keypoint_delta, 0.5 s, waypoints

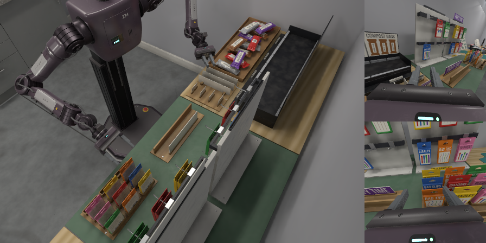R -254 992 546, 74 46 -49, -55 0 -83, 90. L 151 974 1094, 28 6 -96, -96 0 -28, 26. Base. Camera 1153, 0 81 59, 100 0 0

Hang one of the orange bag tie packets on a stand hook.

R470562486503492497503492497 L500500499 B500500500
